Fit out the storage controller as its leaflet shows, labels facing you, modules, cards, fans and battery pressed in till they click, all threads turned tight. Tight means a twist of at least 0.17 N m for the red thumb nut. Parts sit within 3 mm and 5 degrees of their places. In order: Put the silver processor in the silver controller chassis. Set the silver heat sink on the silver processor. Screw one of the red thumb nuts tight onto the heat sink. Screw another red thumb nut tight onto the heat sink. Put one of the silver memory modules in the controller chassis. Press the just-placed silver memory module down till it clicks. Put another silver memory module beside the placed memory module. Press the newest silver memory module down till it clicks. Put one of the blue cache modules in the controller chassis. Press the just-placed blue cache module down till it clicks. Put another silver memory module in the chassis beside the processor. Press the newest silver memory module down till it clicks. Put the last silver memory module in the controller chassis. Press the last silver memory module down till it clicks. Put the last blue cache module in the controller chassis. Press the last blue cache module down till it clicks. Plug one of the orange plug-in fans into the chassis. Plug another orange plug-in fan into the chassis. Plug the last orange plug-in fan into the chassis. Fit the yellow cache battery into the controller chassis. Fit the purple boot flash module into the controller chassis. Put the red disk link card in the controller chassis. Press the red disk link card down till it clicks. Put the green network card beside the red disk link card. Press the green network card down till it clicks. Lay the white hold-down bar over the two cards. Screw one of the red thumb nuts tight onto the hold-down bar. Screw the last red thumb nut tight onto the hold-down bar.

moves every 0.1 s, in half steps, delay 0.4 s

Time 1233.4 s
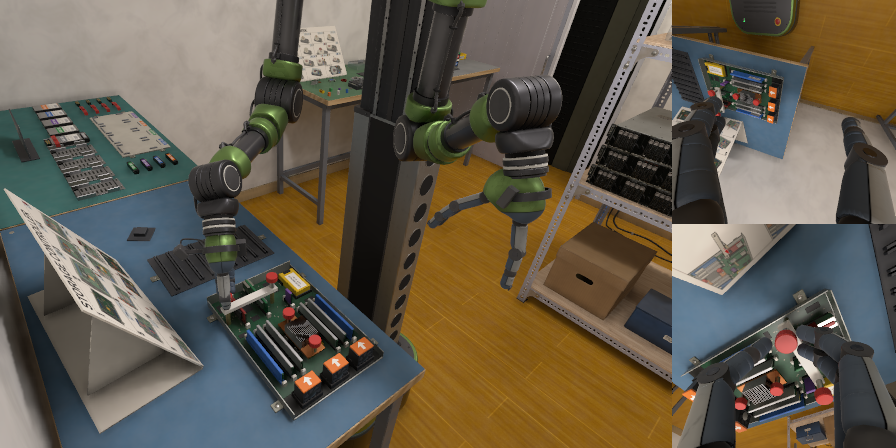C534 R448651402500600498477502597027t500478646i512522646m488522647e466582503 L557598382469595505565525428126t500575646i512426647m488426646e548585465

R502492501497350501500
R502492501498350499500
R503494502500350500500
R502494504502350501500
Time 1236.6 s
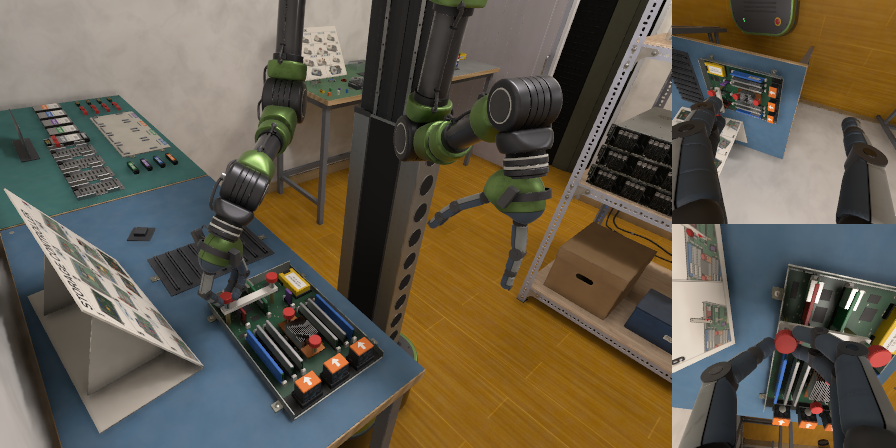C534 R448651402500600498558502582016t500483645i512517646m488515646e469582502 L557598382469595505565525428126t500575646i512426647m488426646e548585465

R498500506499634497500t500511496
R500500504498646499500t500513495i500491497m500490496
R500500504501650498500t500515494i500490497m500489496
R501500506501652498500
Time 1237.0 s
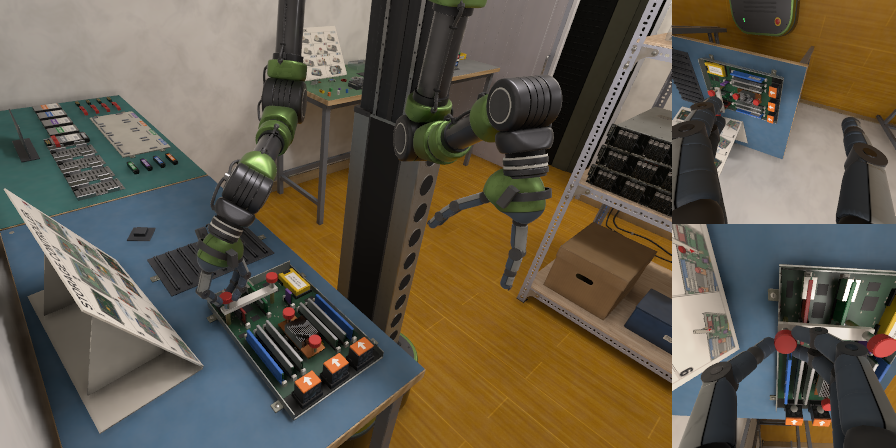C534 R448651402500600498573501568016t500483645i512517646m488515646e469581501 L557598383469595505565525428126t500575646i512426647m488426646e548585465

R501500506501652498500t500515494i500489496
R501500506501650498500
R503498507504650498500
R504498505503650495500
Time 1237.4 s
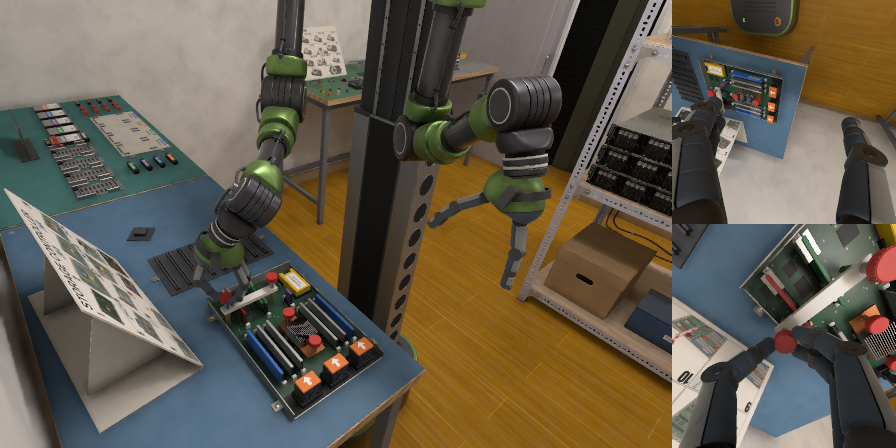C534 R448651402501600497600499495016t500483645i512516646m488515646e470577489 L556598382469595505565525428126t500575646i512426647m488426646e548585465

R504498505503652495500
R505498503502652494500
R505498503500652496500
R503498502500650496500
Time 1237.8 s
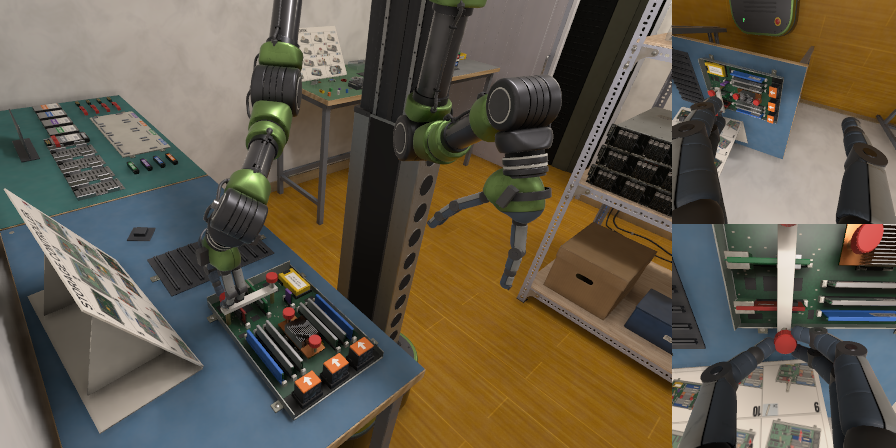C534 R448651403500600497564498423015t500483645i512516646m488515646e468567474 L557598383469595505565525428126t500575646i512426647m488426646e548585465

R504498500502650494500
R504498500500652493500
R503498499497652493500
R503498499497652493500
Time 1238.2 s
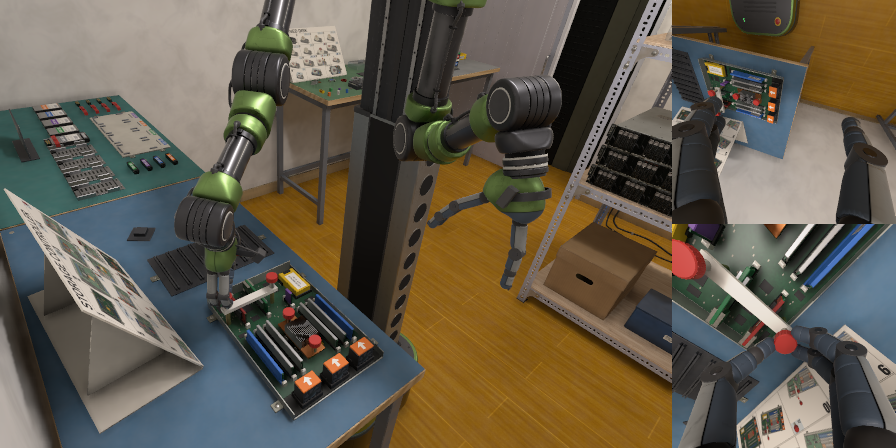C534 R448651403499600497485497401015t500483645i512516646m488515646e461558464 L556598383469595505565525428126t500575646i512426647m488426646e548585465

R501498498497652493500
R501498498497652493500
R501498498496652495500
R501498498496652495500
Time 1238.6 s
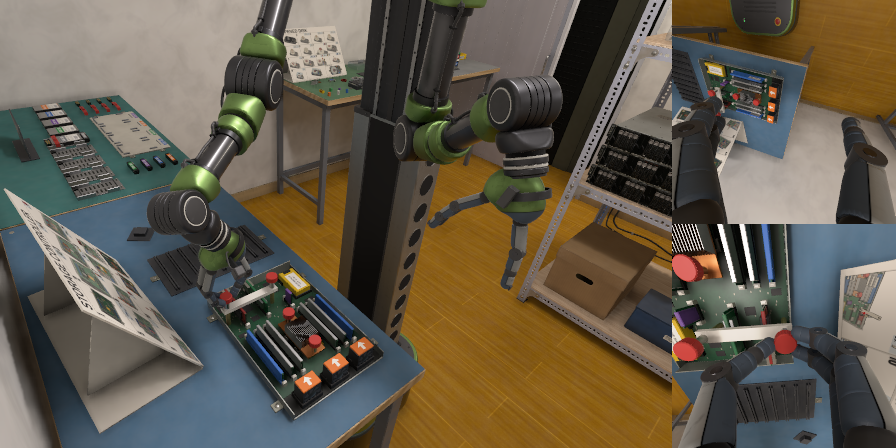C534 R448651403498600499417498444015t500483645i512516646m488515646e457563470 L557598383469595505565525428126t500575646i512426647m488426646e548585465

R498498499496652495500
R498498499496652495500
R497498501495650497500
R498498499494626498500
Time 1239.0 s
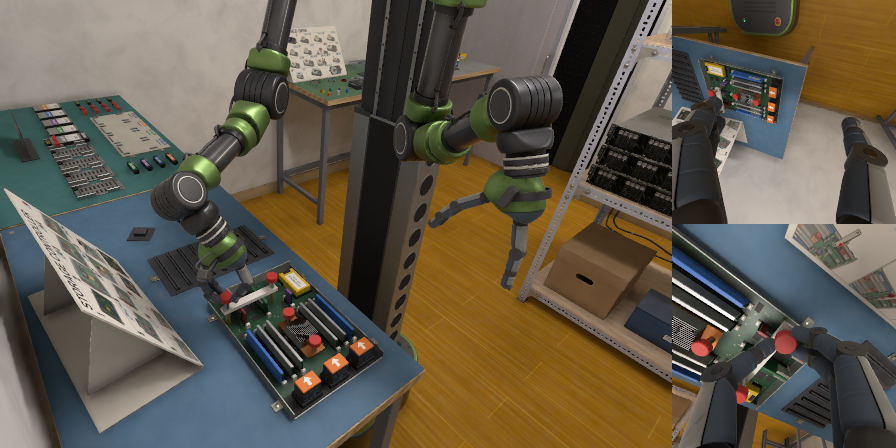C534 R449651403499600500403499524015t500483645i512516646m488515646e458573485 L557598383469595505565525428126t500575646i512426647m488426646e548585465

R498498499494582498500 L500498504
hold
R499498502496516500500t500513495i500491497m500490496
Rt500514495i500490497m500489496
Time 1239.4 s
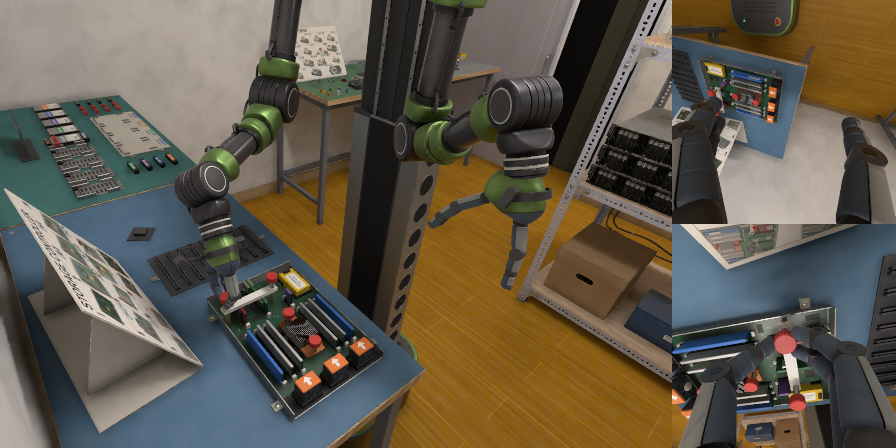C534 R448651402500600501452499588015t500483645i512516646m488514646e463580498 L557598382469595505565525428126t500575646i512426647m488426646e548585465

Rt500515494i500490496
hold
Rt500512496i500491497m500491497
R499496502t500505499i500497499m500496499
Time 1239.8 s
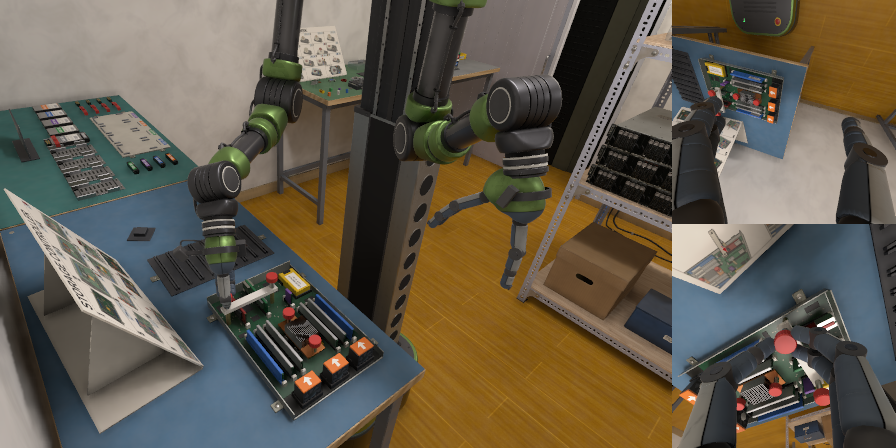C534 R448651402501600498477502597016t500483645i512516646m488514646e465582503 L557598383469595505565525428126t500575646i512426647m488426646e548585465

R499494502499496502500t500499500i500501500m500501500
R499494502501460503500t500498500i500502500m500502500
R501494503501418503500t500497500i500503500m500503500
R501492503501380503500i500503500m500503500
R501492503499362502500i500502500
R502492501498354499500t500499499
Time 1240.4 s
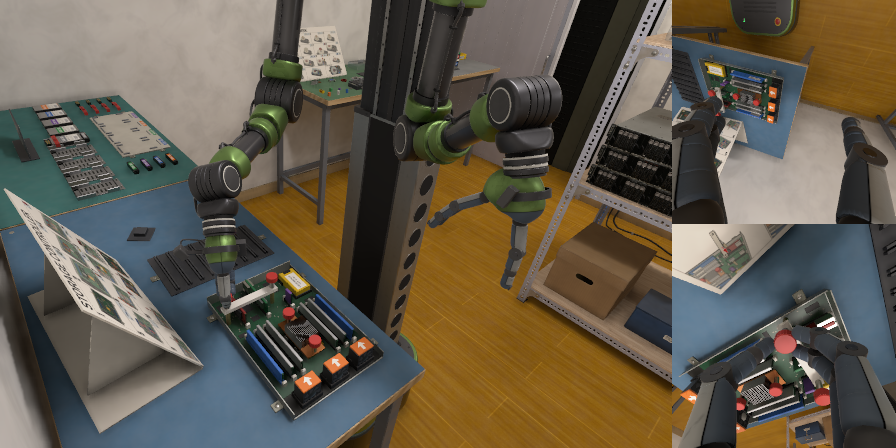C534 R448651402500600498475502597018t500481645i512517646m488516646e466582503 L557598383469595505565525428126t500575646i512426647m488426646e548585465

R502492501498350499500
R502494501500350500500
R503494502500348500500m500502500
R502496504502350501500t500500501i500501500
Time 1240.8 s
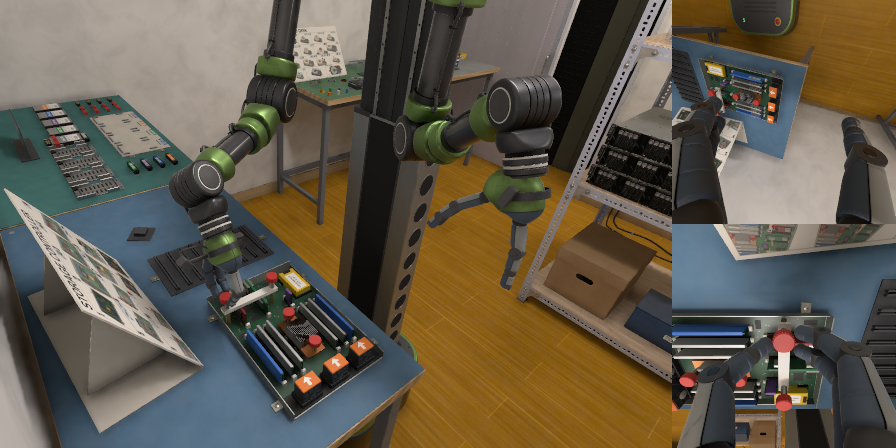C534 R448651403498600499423499564024t500479645i512520646m488518646e462579497 L557598383469595505565525428126t500575646i512426647m488426646e548585465

R502496504502350501500t500499501m500502500
R501496506502350501500
R501496506502350501500m500501500
R501496506503350502500
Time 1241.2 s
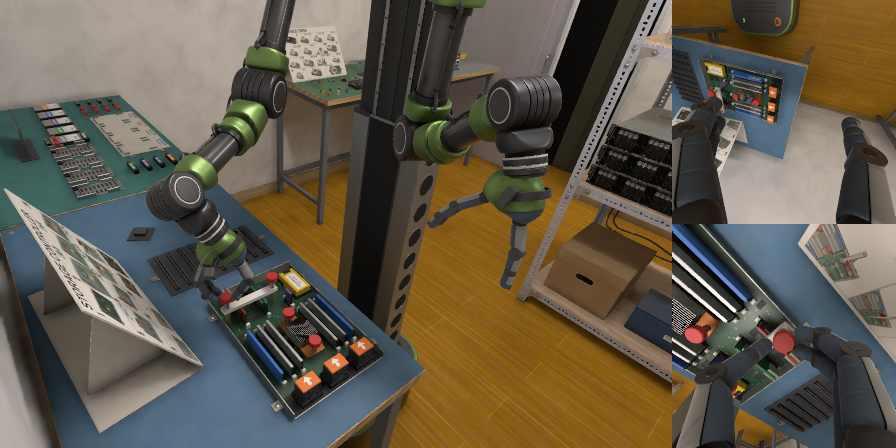C534 R448650402499600497401498486025t500478644i512520646m488519646e457572483 L556598383469595505565525428126t500575646i512426647m488426646e548585465

R501496506502350504500
R501496506502350504500
R501496506502350504500
R500496504502350504500
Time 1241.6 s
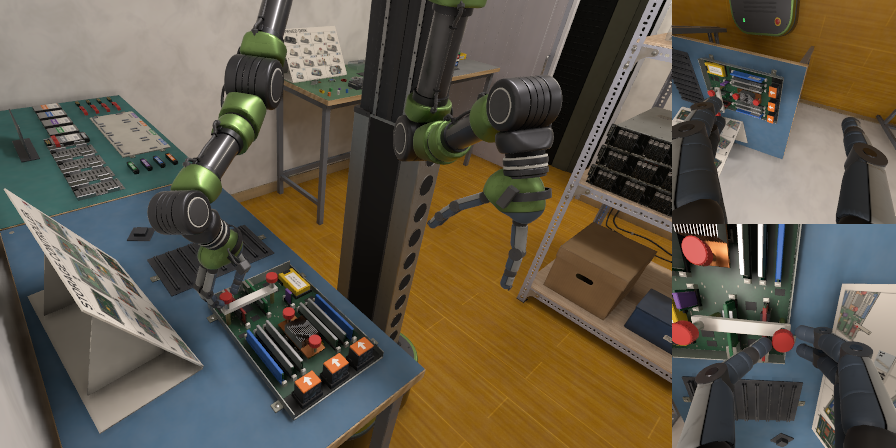C534 R448650403500600497444497417027t500478645i512521646m488521647e457562469 L557598382469595505565525428126t500575646i512426647m488426646e548585465

R500498504502348504500
R498498503501348506500
R498498503501350506500
R500498504501350506500
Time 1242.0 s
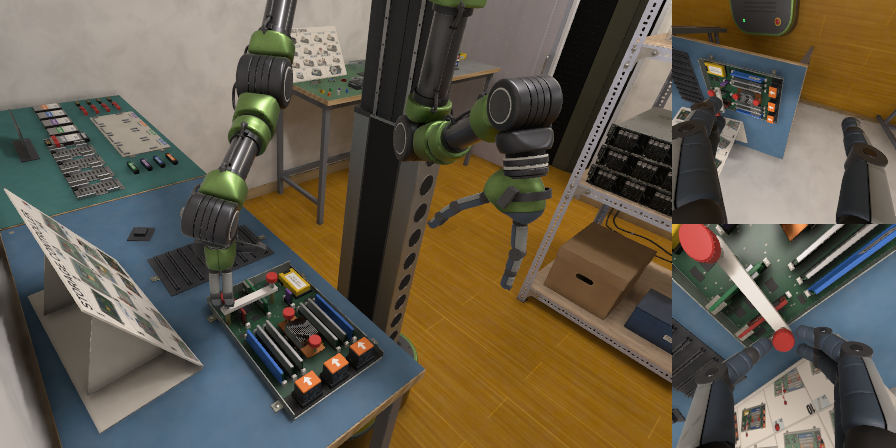C534 R448650403500600497524497403027t500478645i512521646m488521647e463560466 L557598383469595505565525428126t500575646i512426647m488426646e548585465

R500500504500350504500
R500502504500350504500
R498502503498350506500t500502500i500499500m500498500
R498502503498352506500t500505500i500496500m500495500
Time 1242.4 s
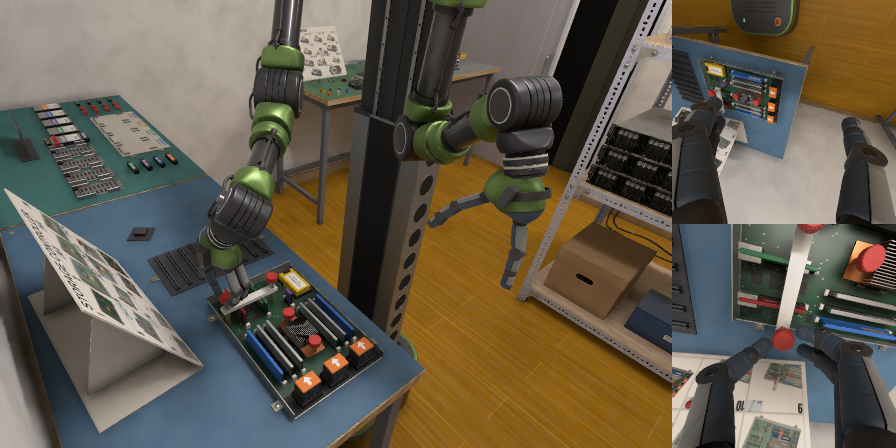C534 R448650402501600498588498453027t500478645i512521646m488521647e469569477 L557598383469595505565525428126t500575646i512426647m488426646e548585465

R499502502497354505500
R497502501497388505500t500505500i500496500m500495500
R497500501496432502500t500499500i500496500m500495500
Rt500499500i500496501m500498500
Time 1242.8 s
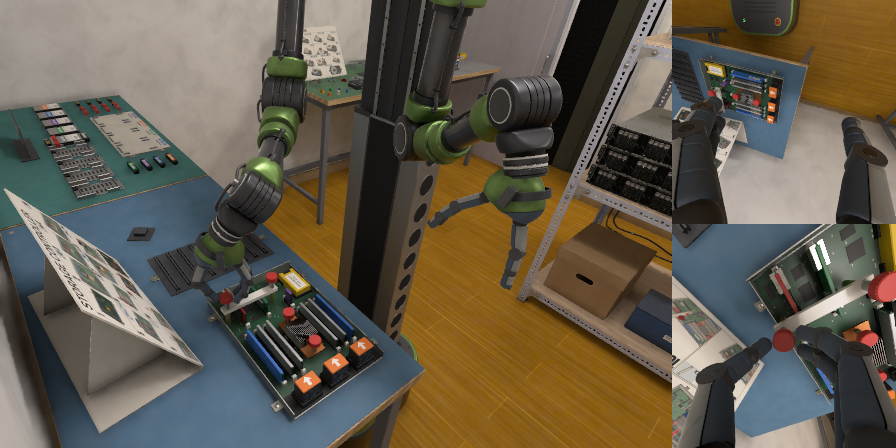C534 R448651402501600499594499534026t500478645i512521646m488521647e470578492 L557598383469595505565525428126t500575646i512426647m488426646e548585465

Rt500505498i500498499m500497499
Rt500512496i500494497m500493497
Rt500517493i500489495m500488495
Ri500488495m500488495
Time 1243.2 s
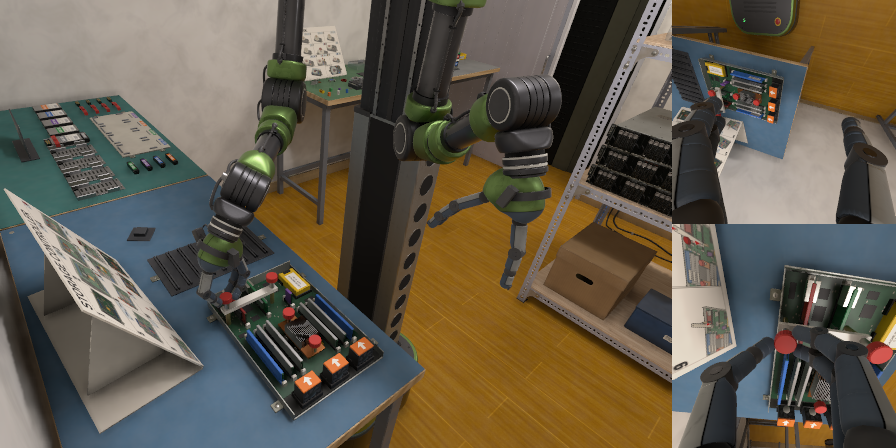C534 R448651402500600499560501580019t500481646i512517647m488516647e469582502 L556598383469595505565525428126t500575646i512426647m488426646e548585465

hold
hold
R500498504500532500500m500488495
R500500504501574498500i500488496
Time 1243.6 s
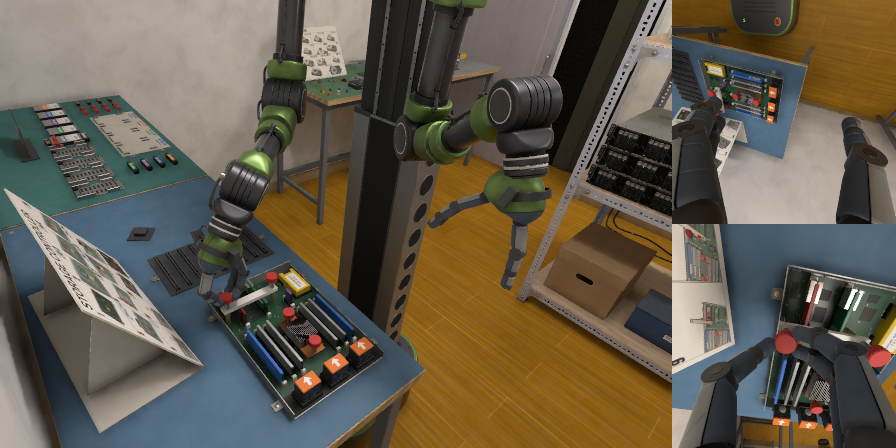C534 R448651402500600498558501582016t500483645i512517646m488515646e469582502 L557598382469595505565525428126t500575646i512426647m488426646e548585465

R500500504499614497500
R500500504498636499500
R500500504500646500500
R500498504500650500500
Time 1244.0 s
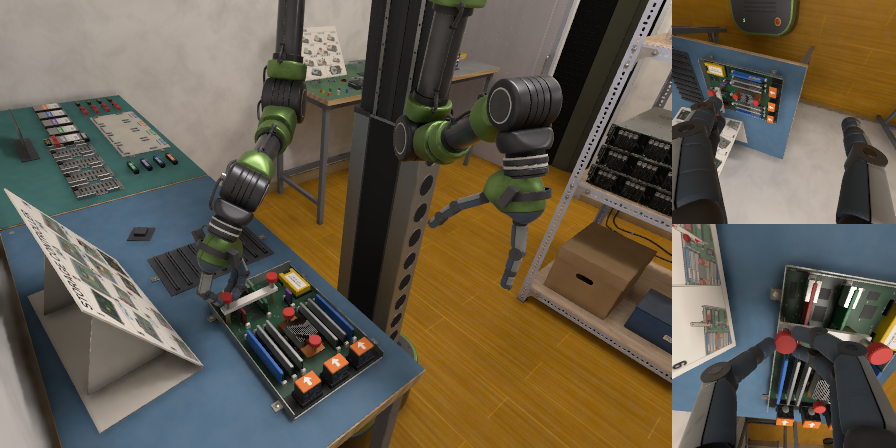C534 R448651402500600498564501577016t500483645i512516646m488515646e469582502 L557598383469595505565525428126t500575646i512426647m488426646e548585465

R501498506501650498500
R501498506501650498500
R501498506501650498500
R502498504502652497500
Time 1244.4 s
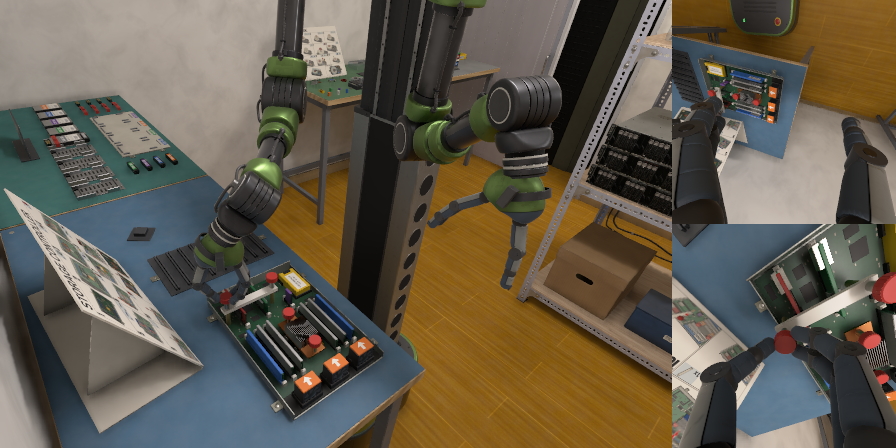C534 R448651402501600498599499514016t500483644i512516646m488515646e470578493 L557598383469595505565525428126t500575646i512426647m488426646e548585465

R502498504502652497500
R502498504503652495500
R502498504503650495500
R502498504502650494500
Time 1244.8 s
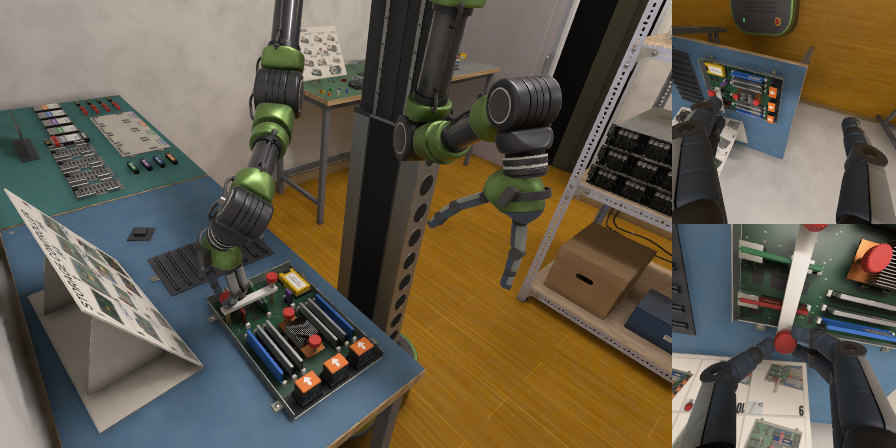C534 R448651403500600497577498436016t500483644i512516646m488515646e469570477 L557598383469595505565525428126t500575646i512426647m488426646e548585465

R503498502500652496500
R503498502499652494500
R503498502499652494500
R502498501497652493500
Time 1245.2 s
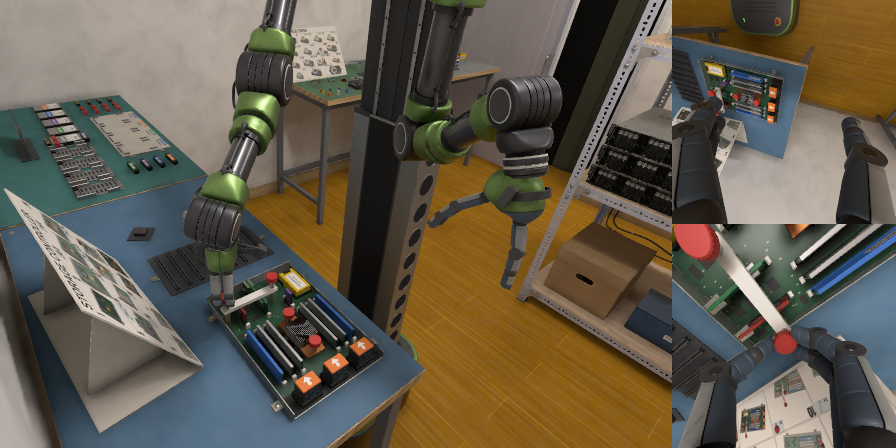C534 R448651403499600498504498400016t500483644i512516646m488515646e463559465 L557598383469595505565525428126t500575646i512426647m488426646e548585465

R503498499497652493500
R501498498497652493500
R501498498497652493500
R501498498497652493500
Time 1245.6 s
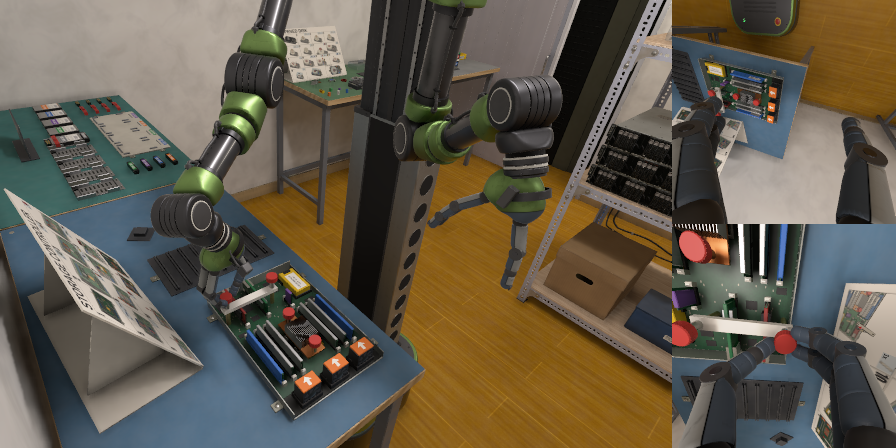C534 R448651403498600498429497430016t500483644i512516646m488515646e457561468 L557598383469595505565525428126t500575646i512426647m488426646e548585465

R500498500496652495500
R500498500496652495500
R500498500495652497500
R497498501495650497500
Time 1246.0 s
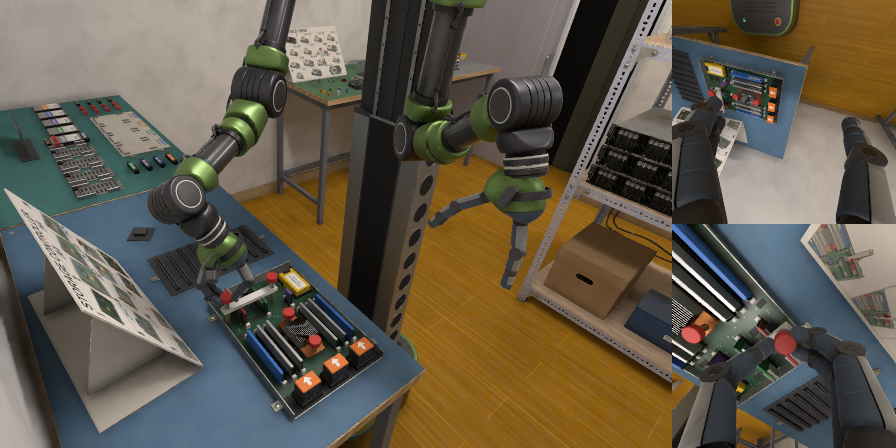C534 R448651403498600499400499505016t500483644i512516646m488515646e457571482 L557598383469595505565525428126t500575646i512426647m488426646e548585465

R498496499495622497500
R500496500494578498500i500491497
hold
Rt500513496i500492498m500490497
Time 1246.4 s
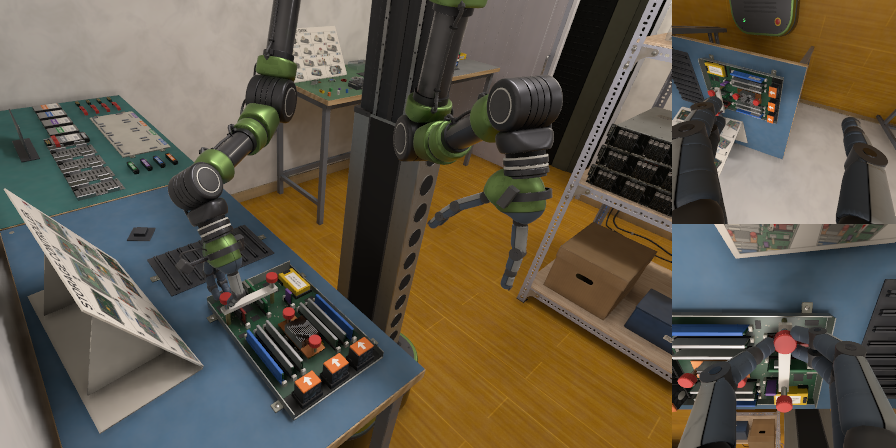C534 R448651402499600500437499578016t500483644i512515646m488515646e462579496 L557598382469595505565525428126t500575646i512426647m488426646e548585465

Rt500511497i500494498m500492497
hold
R499498502
hold
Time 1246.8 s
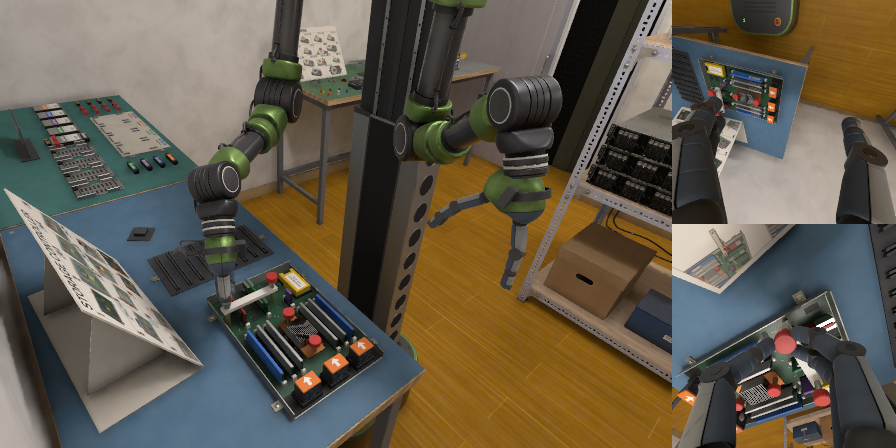C534 R448651402500600499476501597016t500483644i512516646m488515646e465582503 L557598383469595505565525428126t500575646i512426647m488426646e548585465

hold
hold
R498500503
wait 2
R499498502t500508497i500494498m500493497
R499496502500494500500t500503499i500498499m500497499
R498494503500456500500t500499500i500501500m500501500
R498494503499414502500t500498500i500502500m500502500
R501492503499378502500t500497500i500503500m500504500
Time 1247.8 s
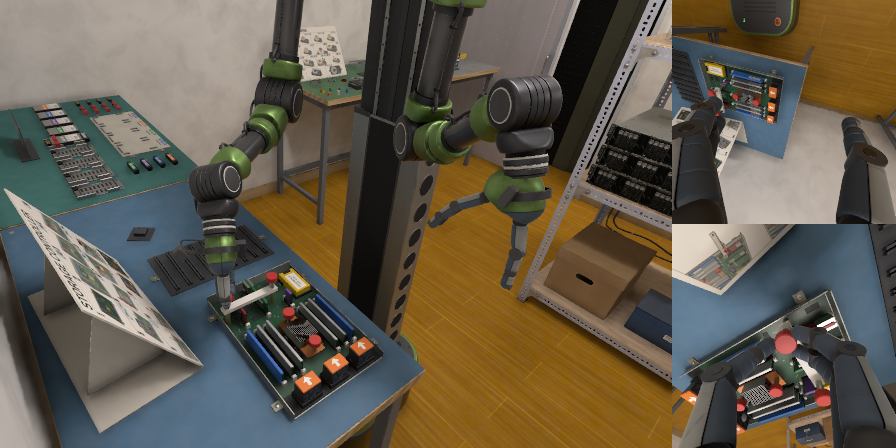C534 R448651402500600498477502597016t500483645i512516646m488515646e466582503 L557598383469595505565525428126t500575646i512426647m488426646e548585465

R501492503499360502500i500504500
R503492502500352500500i500503500
R503492502500350500500t500499499
R503494502500350500500
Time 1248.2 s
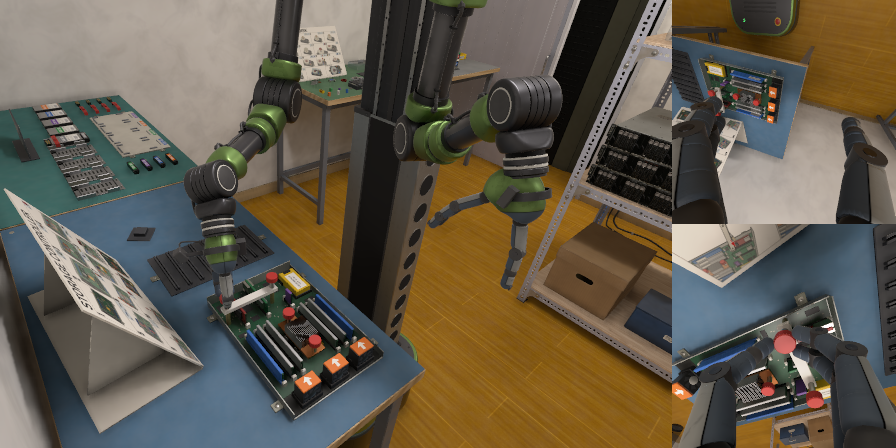C534 R448651402499600499459501591020t500481645i512517646m488517646e464581501 L557598383469595505565525428126t500575646i512426647m488426646e548585465

R502494504500350500500
R502494504500350500500m500501500
R502496504502350501500t500500501
R501496506502350501500
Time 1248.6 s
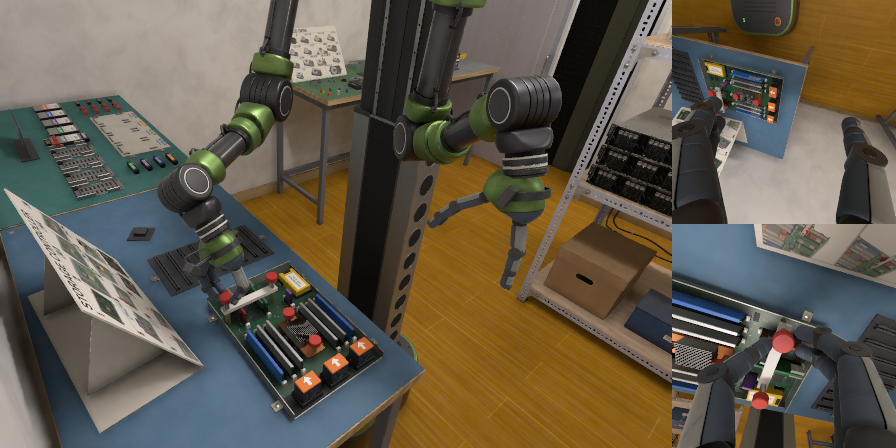C534 R448650403498600499406499535025t500478645i512521646m488520646e459576490 L556598383469595505565525428126t500575646i512426647m488426646e548585465

R501496506503350502500m500501500
R501496506503350502500
R501496506503348502500
R501496506502348504500
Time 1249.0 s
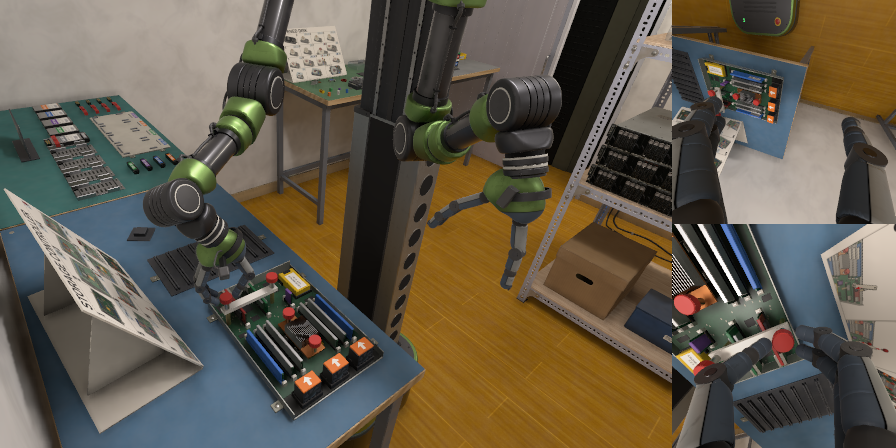C534 R448650403499600497411498454026t500478645i512521646m488520646e456567475 L557598383469595505565525428126t500575646i512426647m488426646e548585465

R500496504502350504500
R500496504502350504500
R500498504502350504500
R500498504501350506500
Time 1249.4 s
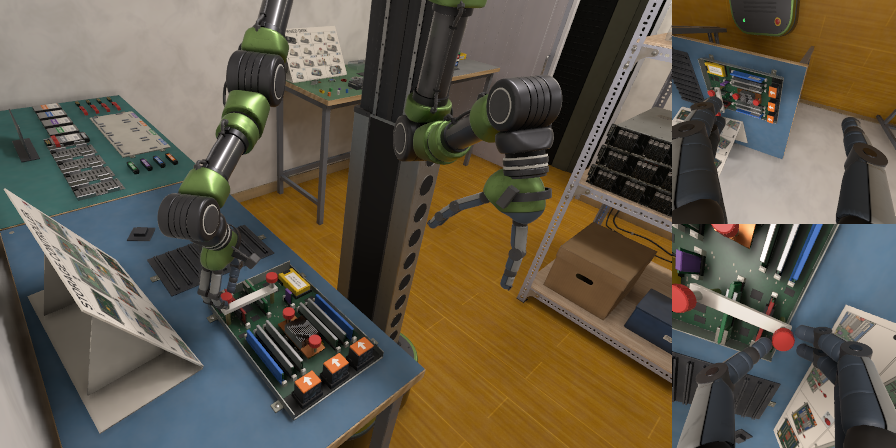C534 R448650403500600497474497403027t500478646i512521646m488521646e459559465 L557598382469595505565525428126t500575646i512426647m488426646e548585465

R498498503500350504500
R498498503500350504500
R498500503500350504500
R500502504500350507500
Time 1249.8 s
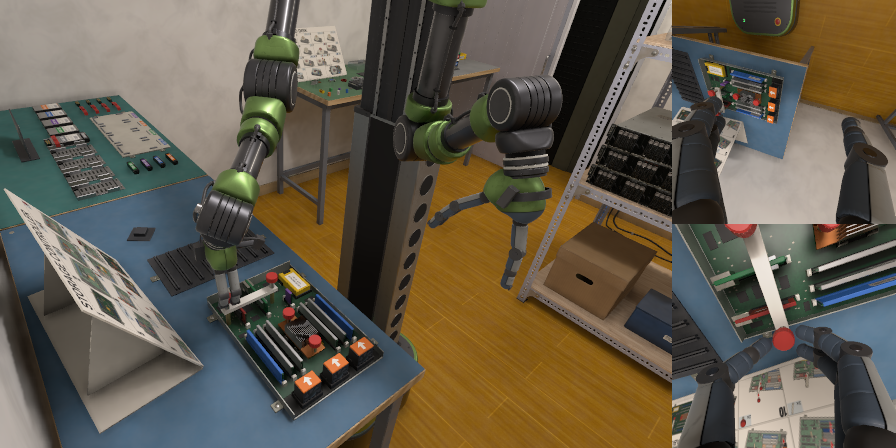C534 R448650402501600497555497416027t500478646i512521646m488521646e466564470 L557598383469595505565525428126t500575646i512426647m488426646e548585465

R500502504498350506500t500503500i500497500m500497500
R501504503498350506500t500505500i500495500m500496500
R499502502497356505500t500505500m500496500
R497502501497392505500t500502500i500495500m500496500
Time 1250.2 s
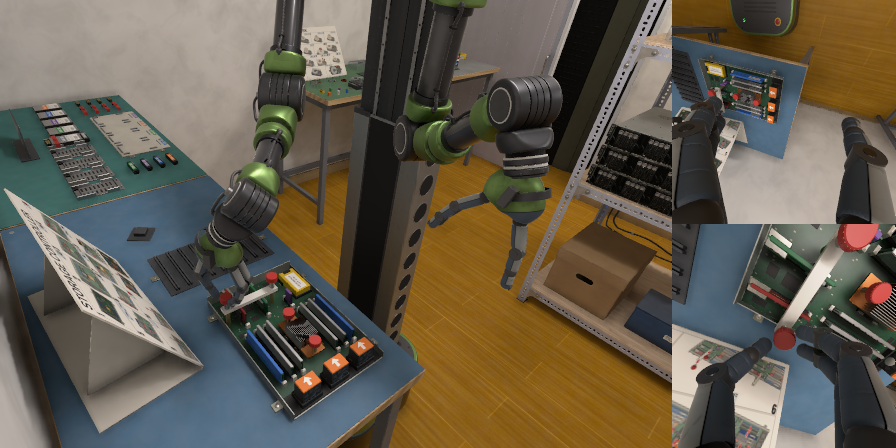C534 R448650402502600498599498484027t500478646i512521646m488521646e470574485 L557598383469595505565525428126t500575646i512426647m488426646e548585465

R497500501496436502500t500500499i500495500m500496500
Rt500501499i500499500m500501500
Rt500510497i500494498m500495498
Rt500519492i500486494m500487495
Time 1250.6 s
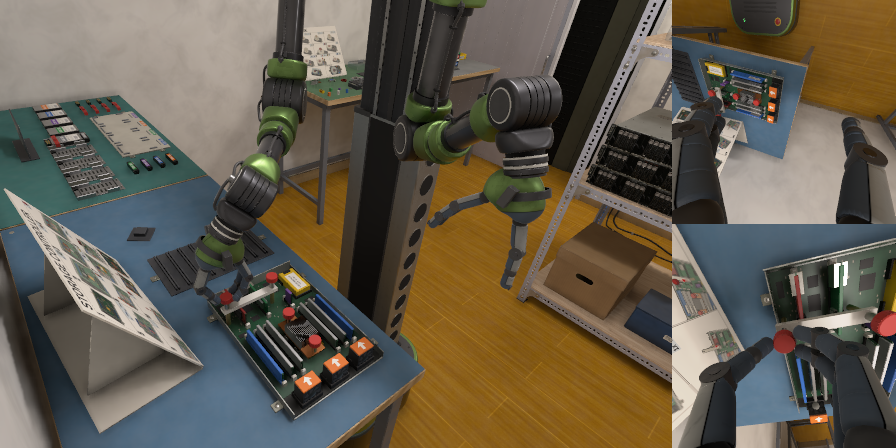C534 R448651402501600499578500563021t500480646i512517646m488518646e470581499 L557598383469595505565525428126t500575646i512426647m488426646e548585465

Rt500526487i500479490m500480491
Rt500524488
R501498503500516500500i500479491m500480492
R500498504500558500500
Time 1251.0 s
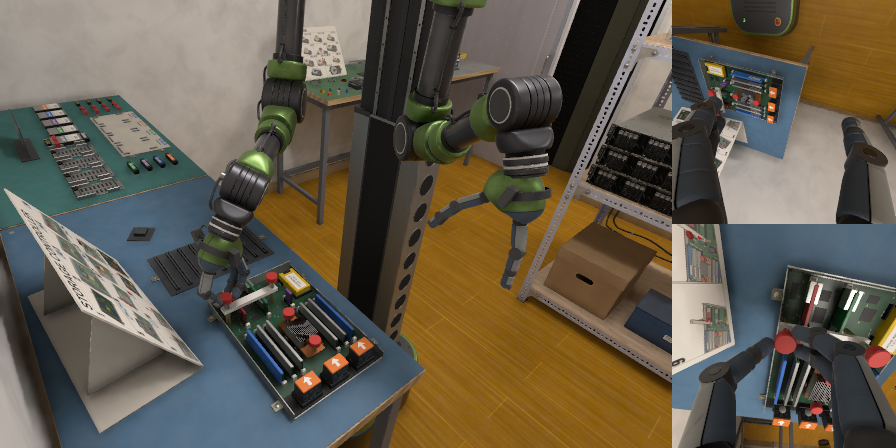C534 R448651402500600498558502582018t500482645i512517647m488517646e469582502 L557598383469595505565525428126t500575646i512426647m488426646e548585465

R500500504499600497500i500480491
R500500504499630497500
R500498504498644499500
R500498504500648500500
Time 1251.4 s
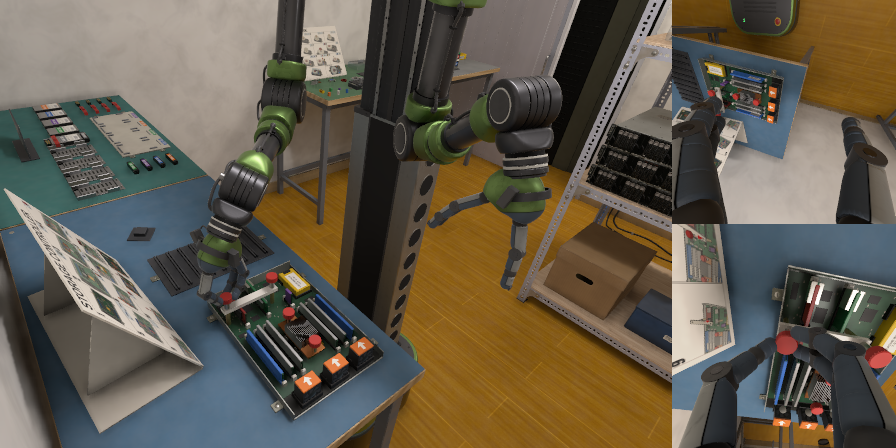C534 R448651402500600498559501581015t500484644i512516646m488516646e469582502 L557598382469595505565525428126t500575646i512426647m488426646e548585465

R500498504500650500500
R501498503501652498500
R501498503501652498500
R501498503502652497500
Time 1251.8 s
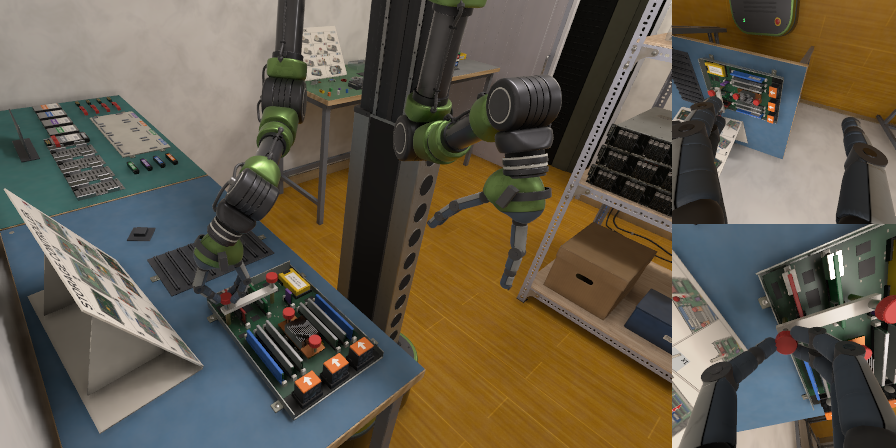C534 R447651403501600498595499532014t500484644i512515646m488516646e470579494 L556598383469595505565525428126t500575646i512426647m488426646e548585465

R501498503502652497500
R502498501502652497500
R502498501502652497500
R502498501502652497500
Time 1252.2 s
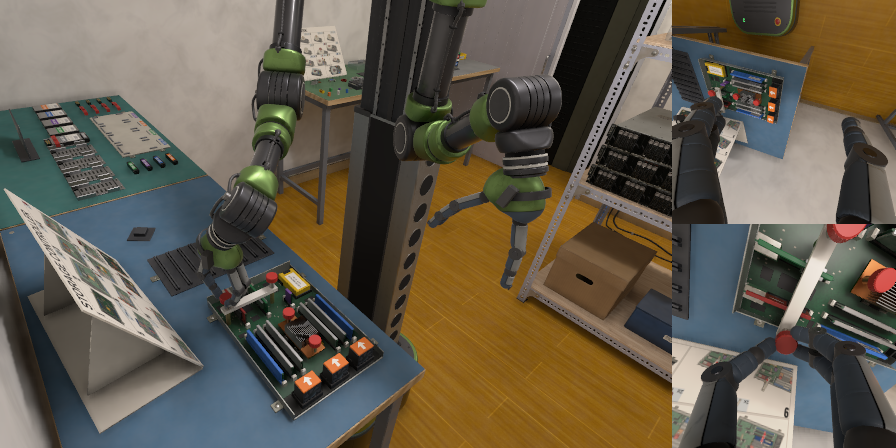C534 R448652403501600497587498452014t500484644i512515646m488516646e469571479 L557598383469595505565525428126t500575646i512426647m488426646e548585465

R500498500500652496500
R500498500500652496500
R500498500499652494500
R500498500499652494500
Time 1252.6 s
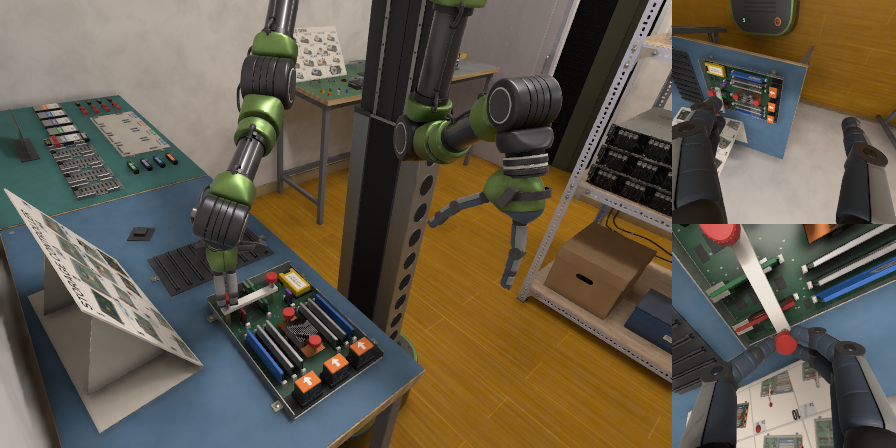C534 R448652403500600497523497403014t500484644i512515646m488515646e463560466 L557598383469595505565525428126t500575646i512426647m488426646e548585465

R498498499499652494500
R498498499497652493500
R497498501497652493500
R497498501496652495500
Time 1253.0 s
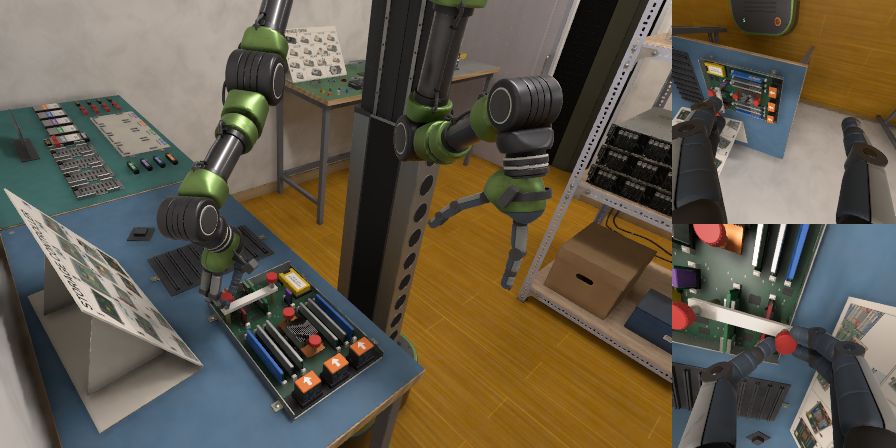C534 R448652403498600498443497418014t500484644i512515646m488515646e457560466 L557598383469595505565525428126t500575646i512426647m488426646e548585465

R497498501496654495500
R497498501496654495500
R497498501496652495500
R496498502496650495500
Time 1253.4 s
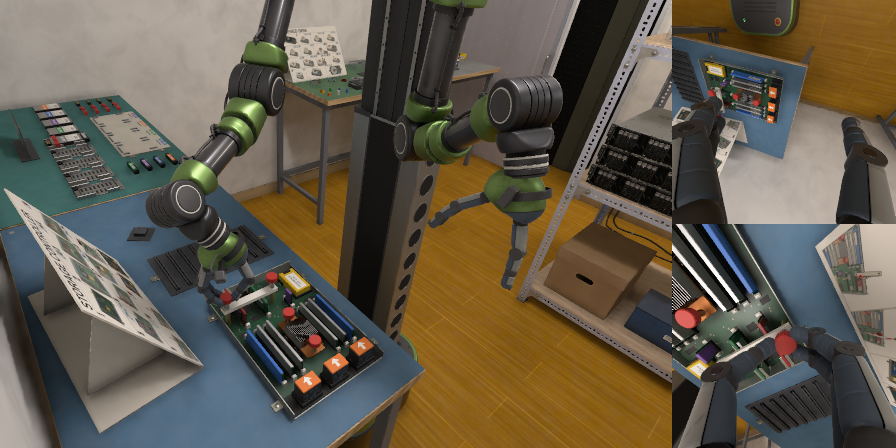C534 R449652403498600499401498486014t500484644i512515646m488515646e457570480 L557598383469595505565525428126t500575646i512426647m488426646e548585465

R497498501495638497500
R497496501495600497500
hold
Rt500523490i500485493m500478490
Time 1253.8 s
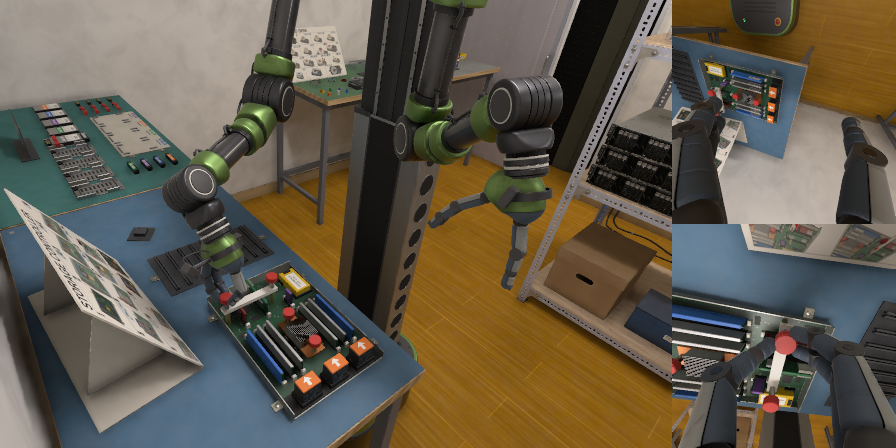C534 R448652402499600500423499564014t500484644i512514646m488515646e461578495 L557598383469595505565525428126t500575646i512426647m488426646e548585465

R505496503497510501500
Ri500488494
hold
Rt500522490
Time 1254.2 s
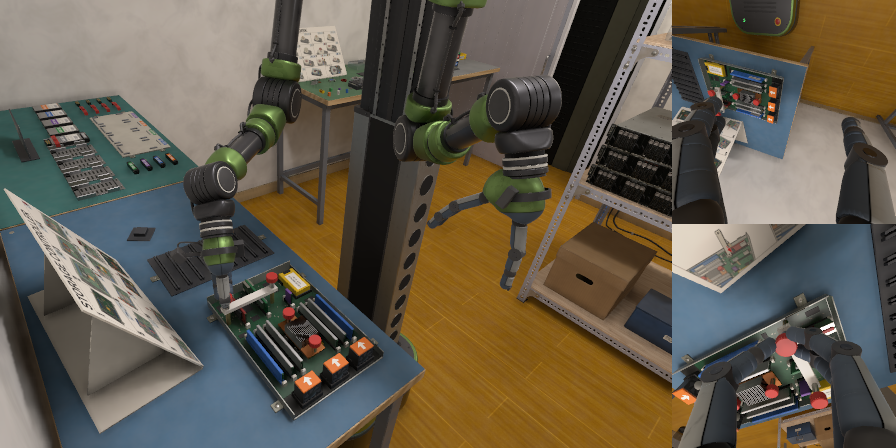C534 R447652402500600499473501596013t500484644i512511645m488517646e465582502 L556598382469595505565525428126t500575646i512426647m488426646e548585465

Rt500511496i500494497m500489496
R504494505t500499500i500500499m500499500
Rt500498500i500502500m500501500
R505492503t500497500i500503500m500502500
